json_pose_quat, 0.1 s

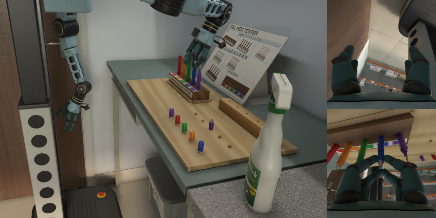R 477 -177 1061, -41 6 -91, -16 -99 0, 9, tips 18 -14 130, 19 11 130, -19 6 131, -19 -5 131. L -20 283 643, -51 8 -86, 27 -93 -25, 112, tips 19 66 131, 19 -66 131, -19 -66 131, -19 66 131. Base. Camera 15 -1149 1323, 32 86 -40, 94 -32 5
{"right": {"position": [0.477, -0.177, 1.061], "rotation": [0.016, -0.974, 0.077, 0.213], "gripper": 0.009, "thumb": [0.018, -0.014, 0.130], "index": [0.019, 0.011, 0.130], "middle": [-0.019, 0.006, 0.131], "ring": [-0.019, -0.005, 0.131]}, "left": {"position": [-0.020, 0.283, 0.643], "rotation": [0.088, -0.950, -0.163, 0.251], "gripper": 0.112, "thumb": [0.019, 0.066, 0.131], "index": [0.019, -0.066, 0.131], "middle": [-0.019, -0.066, 0.131], "ring": [-0.019, 0.066, 0.131]}, "base": [0.000, 0.000, 0.000]}

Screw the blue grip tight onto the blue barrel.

{"right": {"position": [0.477, -0.175, 1.061], "rotation": [0.036, -0.964, 0.153, 0.216], "gripper": 0.000, "thumb": [0.018, -0.011, 0.130], "index": [0.019, 0.009, 0.129], "middle": [-0.019, 0.002, 0.129], "ring": [-0.019, -0.002, 0.130]}}
